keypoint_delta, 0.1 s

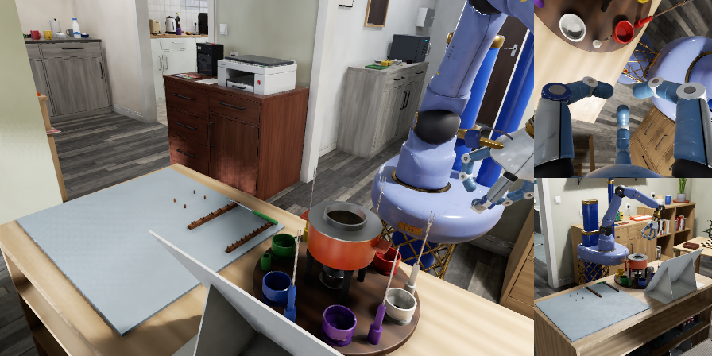R 391 277 528, -16 92 35, 59 -19 79, 28, tips 0 -22 132, 19 11 132, -19 11 132. Base. Camera 531, 2 44 90, 100 -6 0

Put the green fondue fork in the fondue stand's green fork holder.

R500500500497501496503499503t500500500i499500500m500500500 B500491500
